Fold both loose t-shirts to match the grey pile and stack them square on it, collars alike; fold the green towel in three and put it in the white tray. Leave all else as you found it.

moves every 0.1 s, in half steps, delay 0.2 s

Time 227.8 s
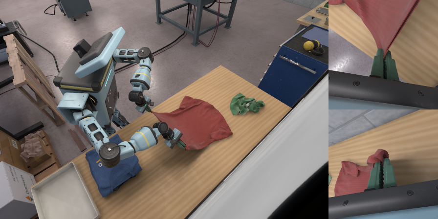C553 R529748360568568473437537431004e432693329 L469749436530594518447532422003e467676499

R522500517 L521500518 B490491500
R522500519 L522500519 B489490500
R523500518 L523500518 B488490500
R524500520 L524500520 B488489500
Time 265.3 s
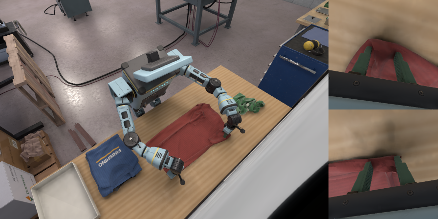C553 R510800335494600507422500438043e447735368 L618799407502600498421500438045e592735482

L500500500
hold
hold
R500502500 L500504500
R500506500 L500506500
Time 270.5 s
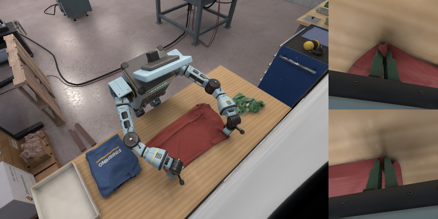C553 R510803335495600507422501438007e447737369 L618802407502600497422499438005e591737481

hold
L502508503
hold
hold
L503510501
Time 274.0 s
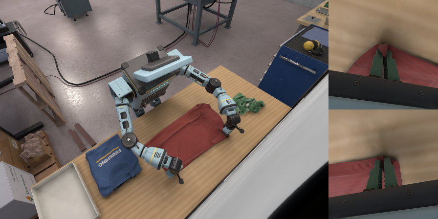C553 R509801335496600504422500438006e443737368 L618800408503600496421500438005e593736484

R489482512491500494500 L481470526493500493500
R489482512490500492500 L480468524492500495500
R489482512490500492500 L480468524492500495500
R489482512491500494500 L480468524493500493500
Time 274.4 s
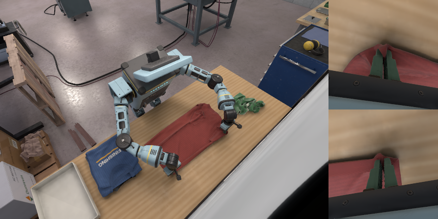C553 R507798338501600498421500438006e435735366 L614794412508599491421501438005e599735494

R490482514491500494500 L482468523493500493500
R490482511490500492500 L482468523491500494500
R489484512490500492500 L482472523491500494500e511484540
R485494514486500490500 L483488522490500492500
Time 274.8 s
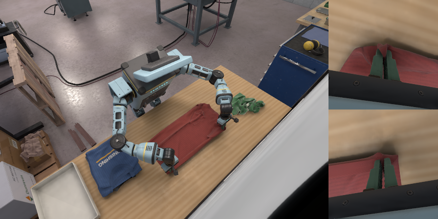C553 R505793341507599490421500438006e427734365 L610787418513598485421501438005e602733503

R483504518481500486500 L487506520489500490500
R482510521479500482500 L484518520488500489500
R482508521479500482500 L486516519485500488500
R485512517481500486500 L486520519485500488500
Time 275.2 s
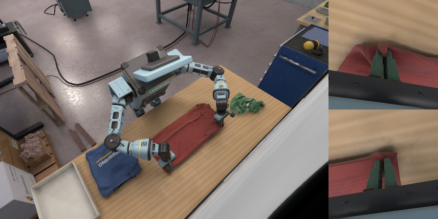C553 R502792344515597480421500438006e418734365 L606784422518596477421500438005e604731512

R487516513483500487500 L485526521485500488500
R489518512485500488500 L483528522485500488500
R490518514485500488500 L483528522485500488500
R489518512485500488500 L482528521487500487500
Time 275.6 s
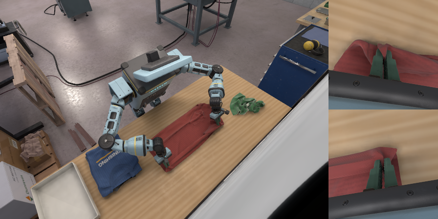C553 R499794348526590466421500438006e409736367 L603788427526591467422500438005e605734520

R487518513485500488500 L482528521487500487500
R487516513486500490500 L483526522485500488500
R490516514486500490500 L485526521486500490500
L491516513493500493500
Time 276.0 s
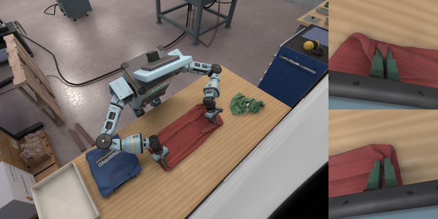C553 R497798351534583457422500438006e403739369 L599794431534584458422501438005e604738528

R497504502 L496506505
L500502500500500500500
hold
hold
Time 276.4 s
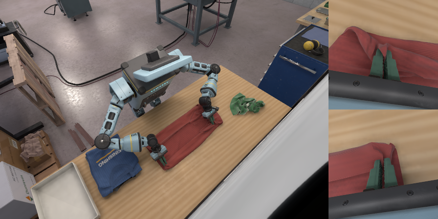C553 R496799353538579452422500438006e400741371 L597798434538579452422500438005e603741532

R494500506497502499500 L497498507499500498500
R490498511495502496500 L492496510
R490498514495500496500 L490496514499500498500
R491496513495500496500 L489494512498500497500
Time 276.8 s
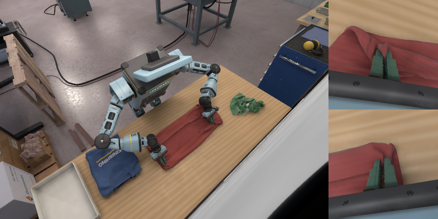C553 R495799353538578451421500438006e399741371 L597798434538579451421500438005e603741532

R491496513495500496500 L490496511
R490496511496500498500 L490496511497498499500
R493498507497500499500 L494498509
hold
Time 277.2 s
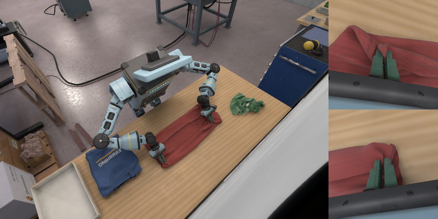C553 R493798356541575448421500438006e397742372 L594797437539577450421500438005e603741534

hold
hold
hold
R498498501500500500540 L499498503501502497540
R497496502500500500540 L498496504501502497540
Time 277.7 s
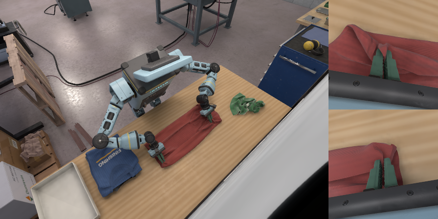C553 R493798357541574448422500438006e396742372 L594796438540577450422500438005e602741536

R494492506498500501536 L495494508500500500537
R494490509 L494490509e504486502
R490482514503500501500 L487482513504500502500e505484504
R486472519508500505500 L485474517508500505500
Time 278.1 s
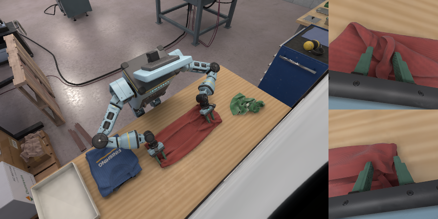C553 R492797358541574447422499438047e395741372 L593795439540577450422500438047e602740536

R486462519515500512500 L486466519514500510500
R487460517524500520500 L487464517521500518500
R488456515528500522500 L488460515524500520500
R487454517528500522500 L486460516524500520500
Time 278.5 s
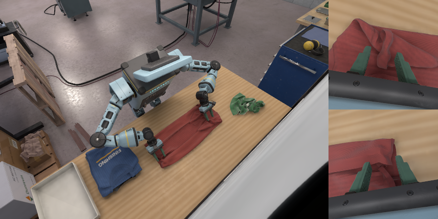C553 R489790362537580453421500438048e394738372 L590789443536582455421501438048e603737537

R483452532526500522500 L489460516523500518500
R479448546524500520500e519468488 L495460518523498518500
R479448553523500518500e519468488 L498462520523498518500
R478448554522500519500 L498460520522500519500
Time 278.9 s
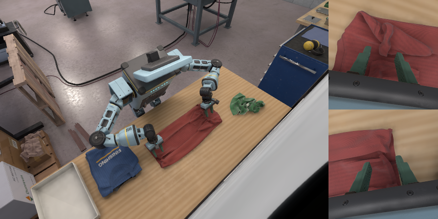C553 R485780367523593471421500438048e397732369 L588781446524593471421501438048e605731534

R477448553523500521500 L496460519522500519500
R477446553524500520500 L496458519523500518500e504474481
R477446553523500518500 L497460518523500518500
R479450549521500518500 L497462518521500518500
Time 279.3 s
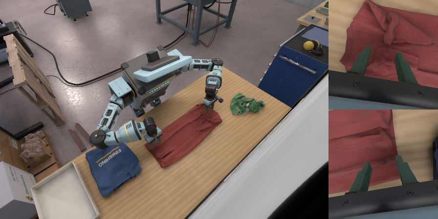C553 R481769379510599487421500438048e401725367 L587772451510599487421500438048e606727531

R487468532515500512500 L499476513515500512500
hold
hold
hold
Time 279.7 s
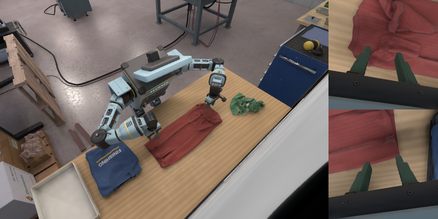C553 R477760387500600499421500438048e405721365 L587765454500600500421500438048e606723528

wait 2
L499500498
L496500498 B500501500
L495500496 B500503500
L494500494 B499504500
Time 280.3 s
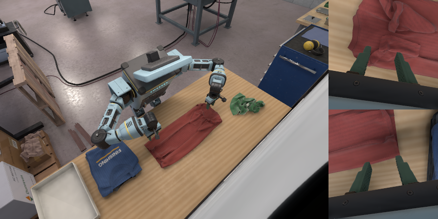C553 R477761387500600500421500438048e405721365 L587765454500600500421501438048e606723528

L494500494 B499505500
L490500492 B499507500
L488500489 B500508500
L487502487 B500509500
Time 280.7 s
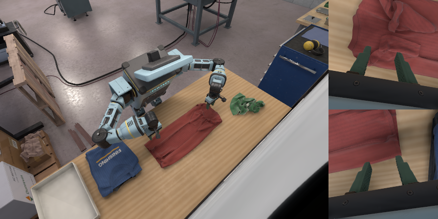C553 R479761388500600500421500438048e406721367 L586765454500600500421501438048e608723527

L486500485 B499510500
L482500483 B499512500
L482500483 B499513500
L482500483 B499513500
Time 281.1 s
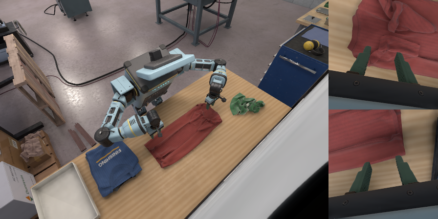C553 R482761391500600500421500438048e409721369 L586765454500600501421501438048e610724526

L481500481 B499514500
L477500479 B499515500
L477500479 B499515500
L476500477 B499516500
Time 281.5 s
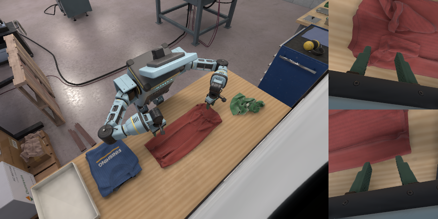C553 R486761395500600500421500438048e413721373 L586765454501600501421501438048e614724525

L475500476 B499517501
L475500476e496494472 B499517501
L477500479 B499517500
L475500476 B499517500
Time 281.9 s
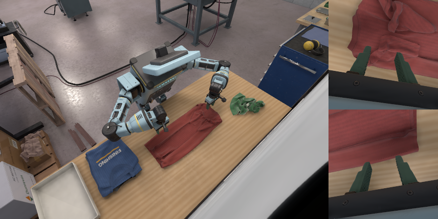C553 R491761399500600500421500438048e419721378 L586765454501600501421501438048e618725523

L475502476 B498516500
L475500476 B498517500
L474498478 B499517500
L477500479 B499516500
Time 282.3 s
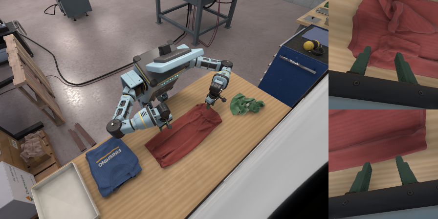C553 R497761404500600500421500438048e424721382 L586766454500600501421501438048e622724521

L479502478 B499515500
L477500479 B499515500
L478498481 B499515500
L481500481 B499514500
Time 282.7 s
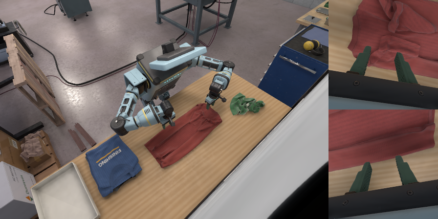C553 R502761409500600500421500438048e429721387 L586766454500600501421501438048e625724519

L482500483 B499513500
L482500483 B499512500
L483500485 B499511500
L487500487 B499509500
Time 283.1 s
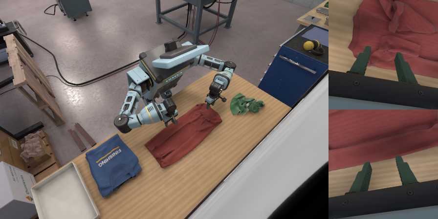C553 R506761413500600500421500438048e434721391 L587765454500600501421501438048e628725518

L488500489 B500508500
L488500489 B500507500
L492500491 B500506500
L494500494 B499505500
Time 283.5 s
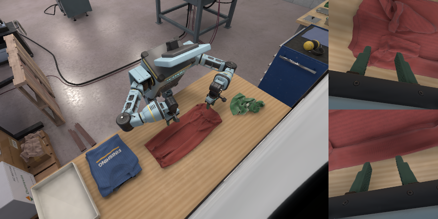C553 R509761416500600500421500438048e437721394 L587765454501600501421501438048e629725517

L495500496
L496500498 B500502500
hold
hold
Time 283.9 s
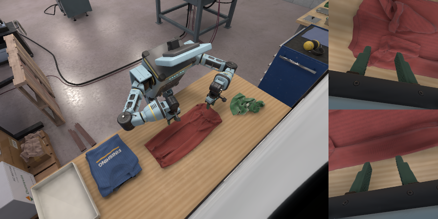C553 R510761417500600500421500438048e438721396 L587765454501600500421501438048e630725517

hold
hold
hold
hold
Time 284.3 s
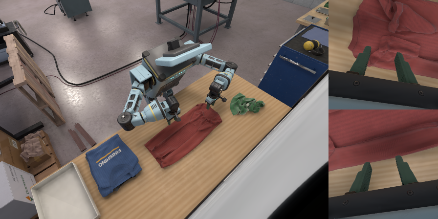C553 R511761417500600500421500438048e439721396 L587765454501600501421501438048e630725516

R524508530496500498497 L514506491499500498500
R546516561494500494500 L528512485
R557520575494500494500 L538516481497500499500
R556518573494500494500 L538516481496500498500
R555518572491500494500 L535514480496500498500
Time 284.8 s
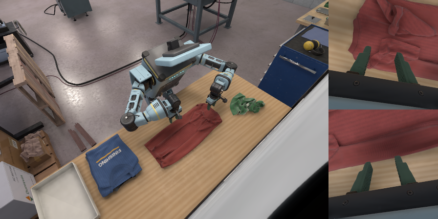C553 R515762423502600497421500438045e445723394 L589767452501600500421501438048e630725517

R553518573491500494500e600490505 L534514479496500498500
R553516573494500494500e600476512 L533514481496500498500
R555516572494500494500e600486520 L533514481496500498500
R556518573494498494500 L535514480496500498500
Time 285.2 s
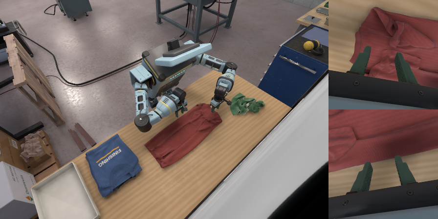C553 R527766439506599492421499438045e467724394 L597770448502600498421500438048e630727518

R557518571493498493500 L533514481496500498500
R562522568496500493500 L525518487
R568524566497500495500 L515520493499500498500
R569524565498500497500 L508520495499500498500
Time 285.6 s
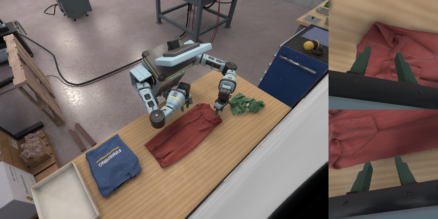C553 R540770454510599487422499438045e489723400 L604773443504600495421500438048e630727518

R571524564498500497500 L510520494
R571526564498500497500 L510522496
R570526562495500496500 L510522496499500498500
R570524562 L511520495
